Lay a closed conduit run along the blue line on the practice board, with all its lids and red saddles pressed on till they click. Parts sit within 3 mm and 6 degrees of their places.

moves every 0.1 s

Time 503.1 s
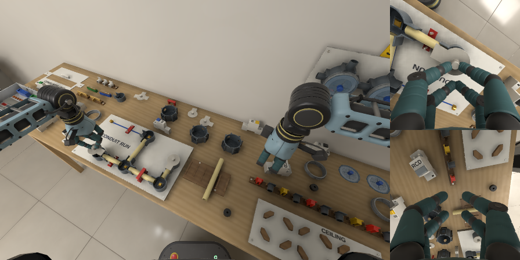C552 R556610307500600500441501419022t519481631i519519631m481519631r481481631e620551265 L401635339500600499400500492007t519512630i519489631m481496630r481506630e381567267 E500552

R579487477499505500500 Li503531481
R579486478500505500500 Li503531481
R579487478500506499500 Li503531481
R579486478500506499500e499504432 L500500500i503531481
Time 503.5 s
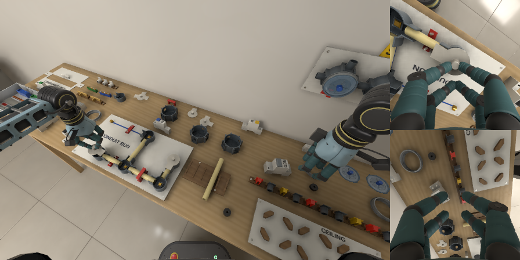C552 R578606301499600500437500422022t519481631i519519631m481519631r481481631e626551238 L401636339500600499400500492007t519512630i519489631m481496630r481506630e381567267 E500552

R575487478500505499500e495506442 Li503531481e501503500
R565488481500504500500e493506456 Li503531481
R550491485499504500500e495503470 Li503531481
R531495490e496503486 Li503531481
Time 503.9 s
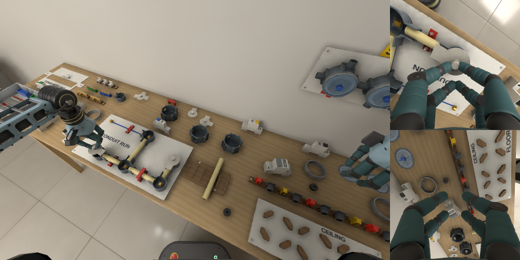C552 R604601295499600501432500426022t519481631i519519631m481519631r481481631e624553221 L401635340500600499400500492007t519512630i519489631m481496630r481506630e381568267 E500552

Re499500494 Li503531481
R505499498500500499500 Li503531481
Li503531481
Li503531481
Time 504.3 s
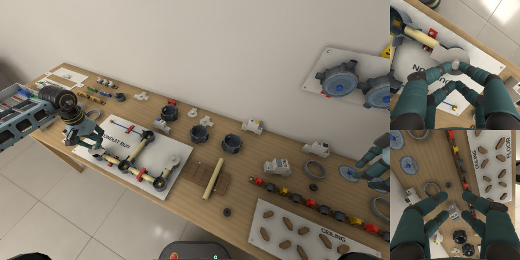C552 R608601294500600500432500427022t519481631i519519631m481519631r481481631e624553219 L401636340500600499400500492007t519512630i519489631m481496630r481506630e381568267 E500552

Li503531481
Li503531481
Lt499482492i503531481
R499500499 L498500499i503531480
Li503531481
